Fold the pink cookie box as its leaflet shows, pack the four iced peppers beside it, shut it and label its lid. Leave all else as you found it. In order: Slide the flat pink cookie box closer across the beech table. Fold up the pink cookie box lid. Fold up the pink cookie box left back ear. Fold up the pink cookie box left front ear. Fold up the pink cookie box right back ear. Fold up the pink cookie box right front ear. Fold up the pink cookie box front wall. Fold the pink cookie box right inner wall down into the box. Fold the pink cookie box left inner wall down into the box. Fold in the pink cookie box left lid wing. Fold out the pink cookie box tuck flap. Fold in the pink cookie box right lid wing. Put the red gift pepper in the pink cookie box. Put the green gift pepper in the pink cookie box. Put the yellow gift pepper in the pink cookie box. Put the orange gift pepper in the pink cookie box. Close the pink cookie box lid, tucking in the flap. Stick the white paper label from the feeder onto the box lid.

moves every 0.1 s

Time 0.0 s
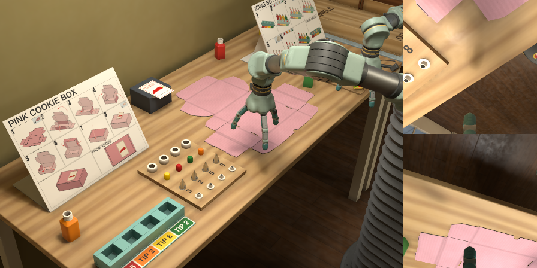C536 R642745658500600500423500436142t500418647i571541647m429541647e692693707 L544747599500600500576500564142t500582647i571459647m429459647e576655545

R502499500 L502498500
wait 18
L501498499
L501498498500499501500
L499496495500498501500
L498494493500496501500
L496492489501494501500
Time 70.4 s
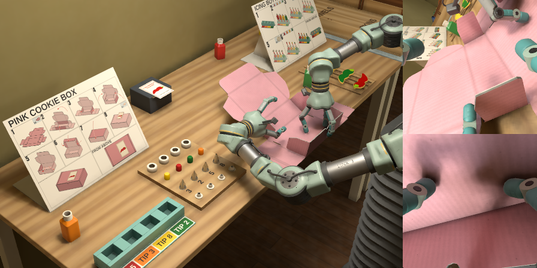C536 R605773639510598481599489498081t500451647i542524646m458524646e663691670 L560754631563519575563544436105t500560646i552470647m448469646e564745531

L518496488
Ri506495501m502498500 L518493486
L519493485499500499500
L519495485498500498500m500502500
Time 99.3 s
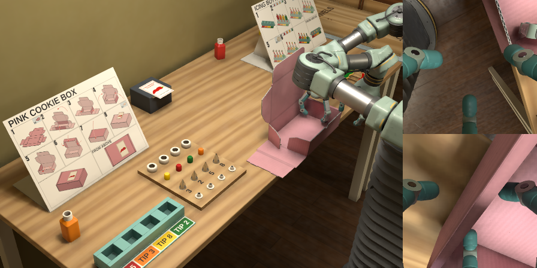C536 R607772662504600504436506423074t500453645i538522645m462522645e667682672 L629751628484598513417480552064t500547647i533481640m469482638e578687590

L462486477501473493500t500488491i491505490m503502494
R500500496i503501501 L460486477500471493500t500488488i497502494m503502496
L460485478501471493500t500489491i499500499
R501500496t500499500i501500500 L459487478500470492500t500490498i492504496m510506494
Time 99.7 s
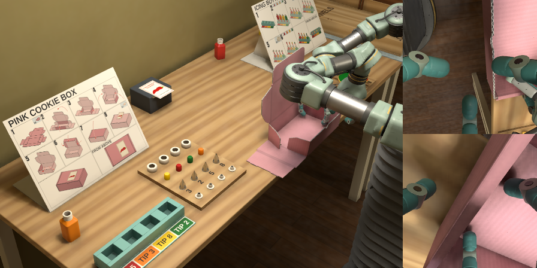C536 R606772661504600504436506423080t500452647i542524647m458524646e667682672 L615746621489599509403487522046t500531634i527484633m473484633e567688576

R501500496499500501500 L455492478500470492500t500502502i500500501m500500499
R500500494 L450497480501468492500t500502498i501500500
R499501493 L445502480501467492500t500500497i500501500m499500501
R498501492 L442505481501466492500t500499496i502499500m498499501
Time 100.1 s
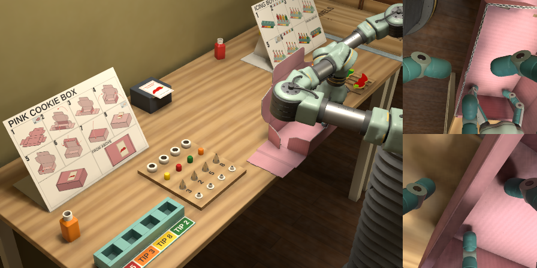C536 R606772660503600504436505423081t500451647i542524647m458524646e667683672 L601745615495600508401496490044t500532634i525486632m475485632e558692558

R498501492 L441507481500466492500t500499499
R499501492500499501500 L442508482501467492500t500501500i503498501m497499501
R499502493 L444510484501468492500m498499501
R500503494 L448514486501470492500
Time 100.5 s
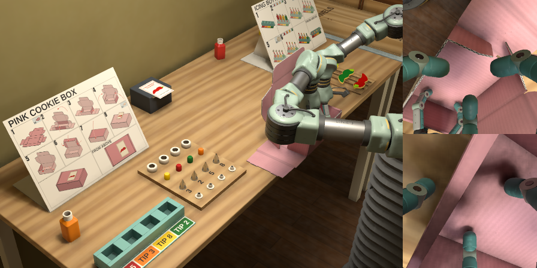C536 R605773657502600504437504423081t500451647i542524647m458524646e665683671 L579749608503600508414507450047t500531633i527484633m473485633e554698540

R500505495499500500500 L451517488500472493500
R500505496499500500500 L457522491500474494500
R500506496 L464527494500478495500
R501506497 L474533497501483497500
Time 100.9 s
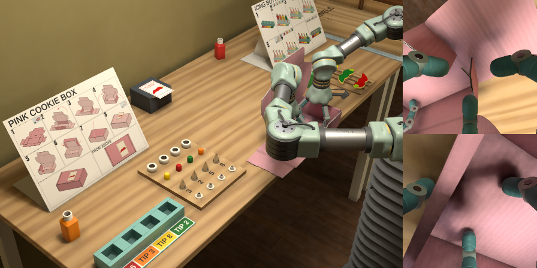C536 R604774656502600503437503423080t500451647i542521646m458522646e665684671 L565757606508599510433513427047t500531633i528484633m473484633e553704531

Ri501503501m500502501 L486540500
Ri501505501m500503501 L496539502
L501527503500499500500
Ri501506501m500504501 L502513502
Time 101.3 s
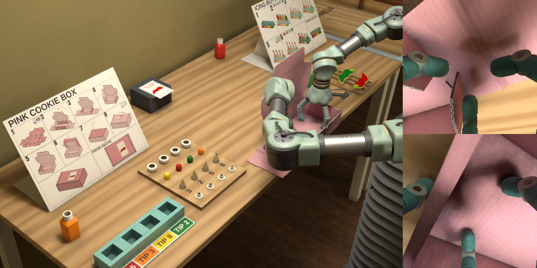C536 R604774656502600502437503423079t500451647i542521646m458522646e665685671 L563768606509599511437514423047t500531633i528484633m473484633e554712529

Ri501507501m500505501 L502503501
Ri501508501
hold
Ri502507502m499505502
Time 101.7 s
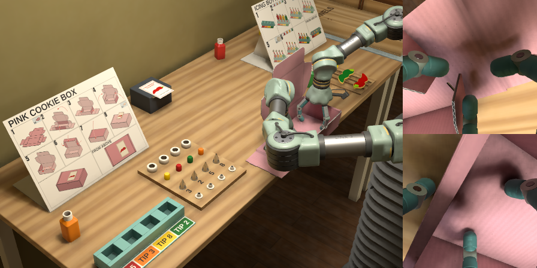C536 R604774655501600502437503423081t500451647i542525646m458524646e665685671 L563769606509599511437514423047t500531633i528484633m473484633e554712529

R502506499
Rm499504501 L502499501
L506499506
L511499512
Ri501502501m498504501 L515500516
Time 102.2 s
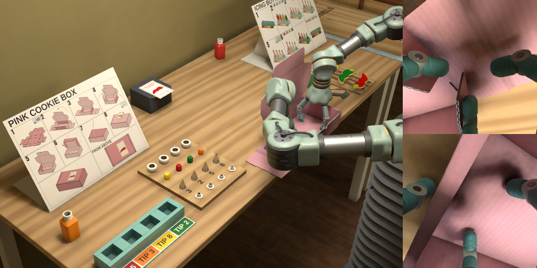C536 R604774655501600502437502423082t500451647i543527647m459524647e665685671 L564769607509599511437514424047t500531633i528484633m473484633e554713531

Rm498504501 L516500518
Ri501501501 L517500518
Rm497504500 L515500516
Ri500500501m497505500 L506499505
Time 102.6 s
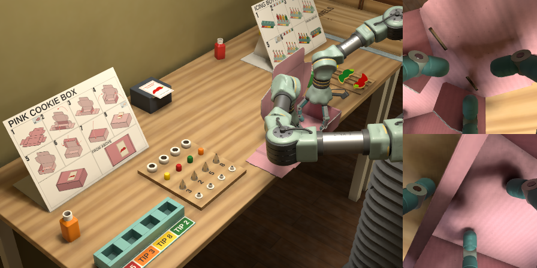C536 R604774655501600502437502423082t500451647i543527647m459524647e665685671 L569769613509599511437514423047t500531633i528485633m472485633e554714537

L496498493t500501500i499500500m501500500
Ri500499500 L488497483500499500500t500498499i496502498m505502498
L486497477501498499500t500494498i491505496m509505496
Rm498503500 L489496469504494498500t500490496i487507493m513507493
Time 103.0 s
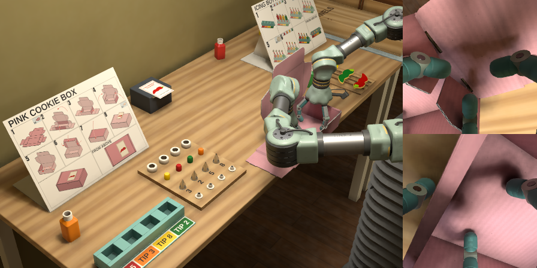C536 R604774655501600502437502423083t500451647i543526646m457526646e665685671 L567769610509599511438514423040t500530632i524486631m476486631e554713533

Ri500499501 L493494462508489496500t500493497i491505496m509505496
Ri500499501m499501501 L496492456510486495500t500503502i505497504m495497504
Rm500501501 L499493454511484494500m491495505
Ri500498501m500500501 L502498456512484493500
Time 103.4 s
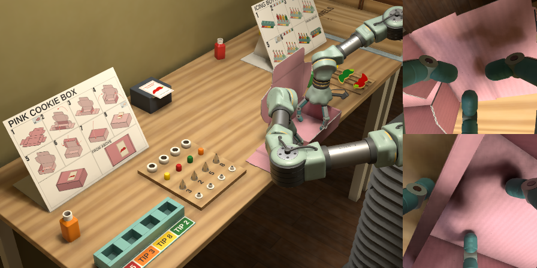C536 R604774655501600502437502423084t500451647i543525646m456526646e665685671 L565767597511597523450525417035t500527632i521488631m479488631e555715513

Rm501500501 L504503459512484493500
L506508461512484493500
Rm502500501 L506509464511485494500
Rm502499501 L505506475508489496500
